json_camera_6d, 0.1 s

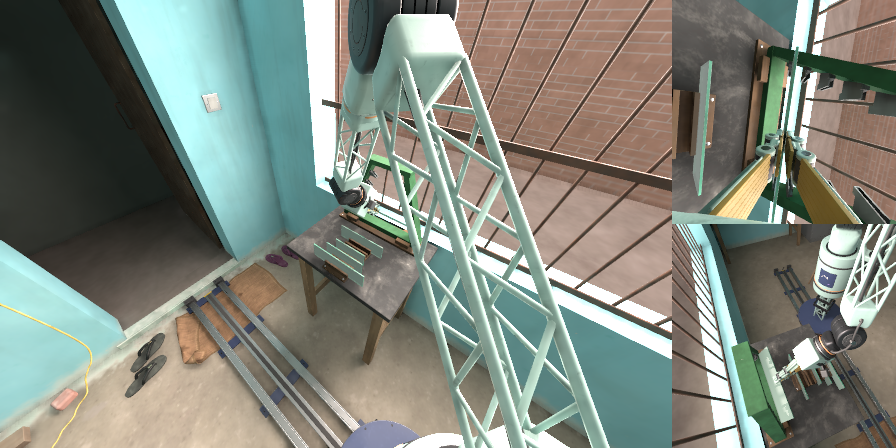R 182 -66 1053, 45 16 88, 46 -89 -8, 4. Base. Camera 848, 0 -74 -68
{"arm": {"position": [0.182, -0.066, 1.053], "rotation": [-0.766, -0.437, 0.472, 0.458, -0.886, -0.076], "gripper": 0.004}, "base": [0.000, 0.000, 0.000]}

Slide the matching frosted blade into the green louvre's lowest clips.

{"arm": {"position": [0.186, -0.065, 1.058], "rotation": [-0.766, -0.436, 0.472, 0.452, -0.888, -0.087], "gripper": 0.000}, "base": [0.000, 0.000, 0.000]}
